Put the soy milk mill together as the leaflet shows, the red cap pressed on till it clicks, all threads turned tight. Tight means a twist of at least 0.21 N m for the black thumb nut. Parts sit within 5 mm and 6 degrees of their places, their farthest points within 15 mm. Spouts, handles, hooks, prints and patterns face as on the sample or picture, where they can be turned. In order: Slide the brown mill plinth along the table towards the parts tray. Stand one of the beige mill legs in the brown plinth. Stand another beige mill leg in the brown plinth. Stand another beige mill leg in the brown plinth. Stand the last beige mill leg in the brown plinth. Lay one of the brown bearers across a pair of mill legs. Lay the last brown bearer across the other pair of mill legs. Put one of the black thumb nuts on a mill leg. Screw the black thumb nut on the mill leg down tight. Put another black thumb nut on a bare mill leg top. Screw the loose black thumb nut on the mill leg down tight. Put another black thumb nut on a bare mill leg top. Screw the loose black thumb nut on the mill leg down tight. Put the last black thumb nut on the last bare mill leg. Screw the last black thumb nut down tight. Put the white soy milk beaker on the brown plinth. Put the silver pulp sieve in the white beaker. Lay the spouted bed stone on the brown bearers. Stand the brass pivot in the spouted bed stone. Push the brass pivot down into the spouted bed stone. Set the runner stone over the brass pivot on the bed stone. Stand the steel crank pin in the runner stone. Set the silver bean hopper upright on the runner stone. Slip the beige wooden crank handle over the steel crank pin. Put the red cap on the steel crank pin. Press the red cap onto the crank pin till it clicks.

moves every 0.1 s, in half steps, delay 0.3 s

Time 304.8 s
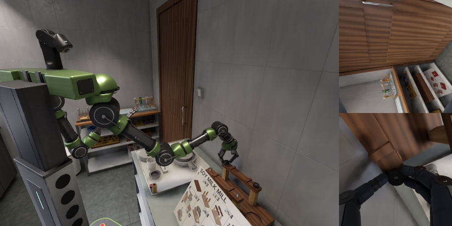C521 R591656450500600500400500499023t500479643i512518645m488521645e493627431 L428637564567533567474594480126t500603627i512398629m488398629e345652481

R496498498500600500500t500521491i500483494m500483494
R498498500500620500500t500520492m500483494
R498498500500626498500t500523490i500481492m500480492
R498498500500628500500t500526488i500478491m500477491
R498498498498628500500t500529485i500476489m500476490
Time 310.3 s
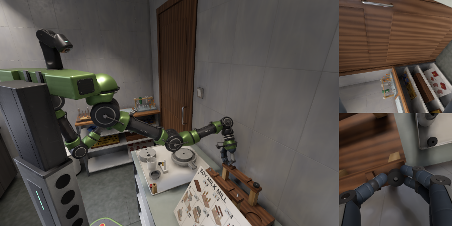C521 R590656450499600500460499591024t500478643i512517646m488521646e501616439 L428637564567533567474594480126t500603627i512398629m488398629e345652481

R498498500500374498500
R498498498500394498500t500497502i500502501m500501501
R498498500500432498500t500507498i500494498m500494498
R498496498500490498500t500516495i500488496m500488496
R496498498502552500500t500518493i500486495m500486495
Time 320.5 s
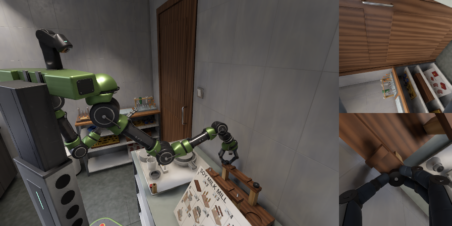C521 R590656450499600500410499544018t500482643i512514645m488519645e495625435 L428637564567533567474594480126t500603627i512398629m488398629e345652481

R498500498498628500500
R496498498498608500500t500511496i500492497m500489497
R496496496498570500500t500499500i500500501m500500501
R498496496498510500500t500498500i500502500m500501500
R498496498500448500500t500498500i500502500m500502500
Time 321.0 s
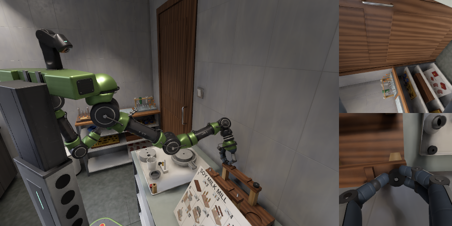C521 R590656450500600501473499596018t500482643i512514645m488519645e505610441 L428637564567533567474594480126t500603627i512398629m488398629e345652481

R498498498500402500500
R496498498500378498500i500501500
R498496498500372498500
R498496500500370498500
R498496500500370498500
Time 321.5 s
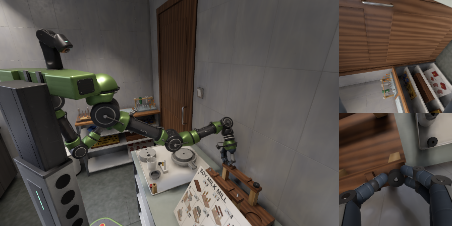C521 R590656450499600501459499591023t500479643i512516645m488522646e501617439 L428637564567533567474594480126t500603627i512398629m488398629e345652481

R498498500500370498500
R498498500500394498500
R498498500500434498500
R498496500t500502499
hold
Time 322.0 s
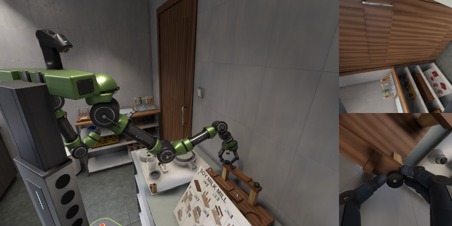C521 R590656450499600500402499518025t500477643i512517645m488522646e493627432 L428637564567533567474594480126t500603627i512398629m488398629e345652481

hold
hold
Rt500496502i500502501m500501500
R494498500500508500500t500506499i500494499m500493498
R494498500500542500500t500513497i500489497m500488497
R494498500500582500500t500518494i500486495m500485496
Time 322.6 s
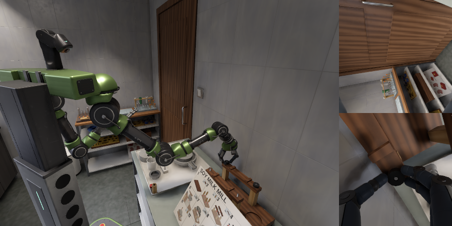C521 R591656450500600500400500499024t500478643i512517645m488522646e493627431 L428637564567533567474594480126t500603627i512398629m488398629e345652481

R496498500500612500500t500517493i500487495m500486495
R498498500500624500500t500519491i500485493m500484494
R498500498498628500500t500521491i500484493m500483494
R498498498498628500500t500522490i500482492m500482493
R498498498498628500500t500524488i500480491m500480491
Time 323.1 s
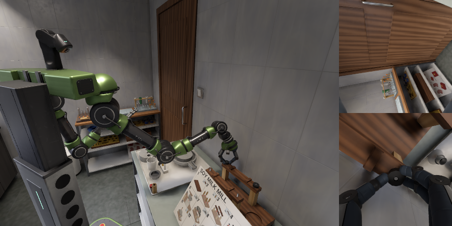C521 R590656450499600501415499552018t500481643i512515645m488518645e495624436 L428637564567533567474594480126t500603627i512398629m488398629e345652481

R498498498498620500500t500518492i500485494m500484494
R498496496498590500500t500506498i500495499m500495499
R496496494498544500500t500499500i500501500m500501500
R498496496498478498500t500498500i500502500m500502500
R498496498500424498500i500502500m500502500
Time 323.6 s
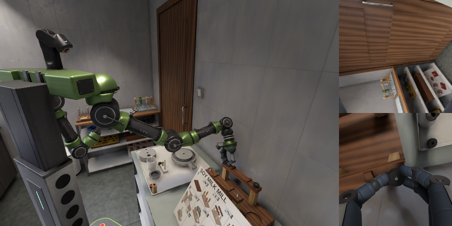C521 R590656450499600501487499599018t500481643i512515645m488518645e506609441 L428637564567533567474594480126t500603627i512398629m488398629e345652481

R498496500500388500500t500499500
R496496498500376500500
R498498498500374498500
R498498500500374498500t500496502i500502501m500502501
R498498500500372498500t500498502i500506501
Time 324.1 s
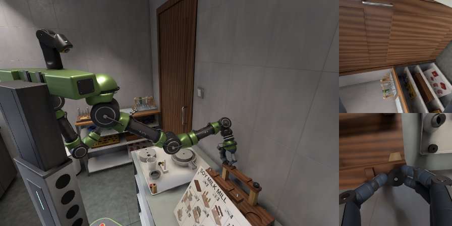C521 R590656450499600500443499582024t500478643i512517645m488521645e500618439 L428637564567533567474594480126t500603627i512398629m488398629e345652481

R498496500500378498500t500496502i500502501m500498501
R498496498500412498500t500502500i500497500m500498500
R498496498500456498500t500514495i500487496m500489496
R498498498500522500500t500528488i500477491m500480492
R496500498502576500500t500534482i500473487m500474488
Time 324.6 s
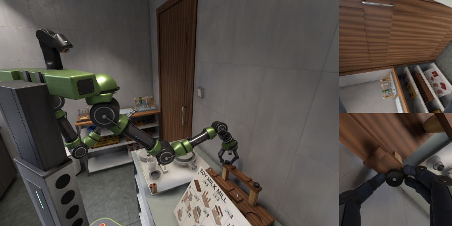C521 R590656450500600500400500508029t500474645i512520646m488521646e493627432 L428637564567533567474594480126t500603627i512398629m488398629e345652481

R496498500500612500500t500530484i500476489m500475489
R496498500500626498500t500528486i500477490m500475490
R498498498498628500500t500526487i500478490m500476490
R498498498498628500500t500526488i500479491m500477491
R498498498498628500500t500525488m500478491
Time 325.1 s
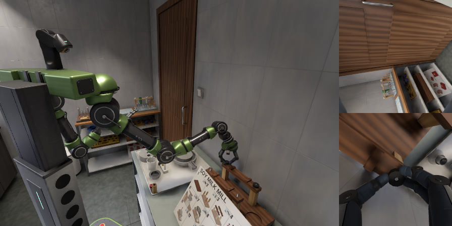C521 R590656450499600501415499552018t500481643i512514645m488518645e495624436 L428637564567533567474594480126t500603627i512398629m488398629e345652481

R496498498498622500500t500519492i500485494m500483494
R496496496498590498500t500507498i500495498m500494498
R496496496498544500500t500499500i500501500m500501500
R498496498498478500500t500498500i500502500m500502500
R498496498500424500500
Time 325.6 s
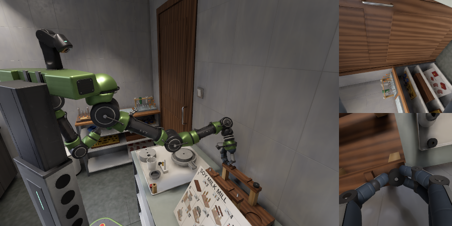C521 R590656450500600501487499599019t500480643i512514645m488518645e506609441 L428637564567533567474594480126t500603627i512398629m488398629e345652481

R498498500500388500500i500501500m500501500
R498498498500376498500
R498496498500372498500
R498496498500372498500t500501500i500498500m500499500
R498496500500372498500t500502499
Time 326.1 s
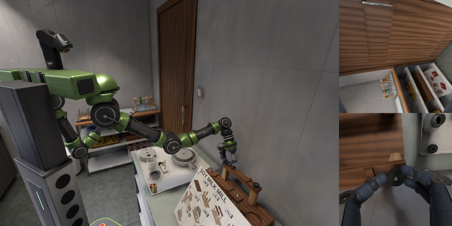C521 R590656450499600500443499582024t500478643i512517645m488521645e500618439 L428637564567533567474594480126t500603627i512398629m488398629e345652481

R498498500500380498500t500496502i500502501m500498501
R498498502500412498500t500504500i500498500m500497500
R498498500500456498500t500518494i500487495m500487496
R496498500502522500500t500531485i500477490m500478490
R496498498502576500500t500523490i500481492m500483493
